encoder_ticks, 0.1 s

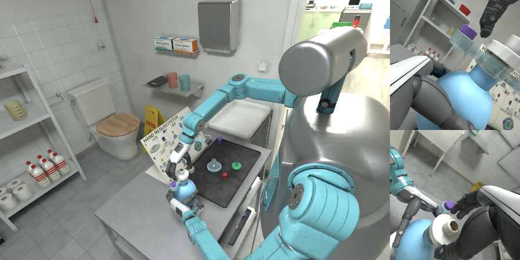R joints 88 26 -101 93 79 -41 10, 485 -11 270, -1 -1 -100, 49 87 -1, 64, tips 15 7 125, 24 86 126, 6 86 125. L joints 21 20 -54 73 24 12 88, 483 -5 154, 18 -97 -18, -98 -18 0, 96, tips 15 12 123, 21 -98 125, 5 -102 125. Torso joints 422. Base. Camera 147 556 936, 34 -75 -57, -93 -37 -7
3051,2345,894,3102,2952,1586,2159,64,15,7,125,24,86,126,6,86,125,2289,2280,1439,2880,2316,2181,3054,96,15,12,123,21,-98,125,5,-102,125,422,0,0,2048

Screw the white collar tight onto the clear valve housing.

3013,2327,953,3004,3173,1532,1761,65,15,7,125,24,86,126,6,87,125,2290,2280,1438,2880,2316,2181,3054,82,15,-20,127,20,-71,126,5,-85,125,422,0,0,2048
